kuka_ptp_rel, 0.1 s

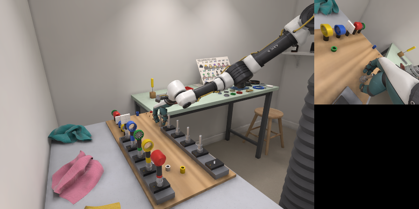R joints 11 46 55 8 -67 82, 329 -720 41, 0 0 -100, -8 -100 0, 33, tips 16 22 125, 24 70 126, 6 71 125, -10 40 66, -22 39 59. Torso joints 442. Base. Camera 979 -102 459, -67 -66 -34, -69 72 -4

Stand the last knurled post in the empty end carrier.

PTP_REL {A1 0.23, A2 -0.31, A3 -0.75, A4 -0.34, A5 0.59, A6 -0.01}
GRIP(24.3)
SET_thumb({thumb_x 0.0, thumb_y 1.6, thumb_z 0.0})
SET_index({index_x 0.0, index_y -1.9, index_z 0.0})
SET_middle({middle_x 0.0, middle_y -1.6, middle_z 0.0})
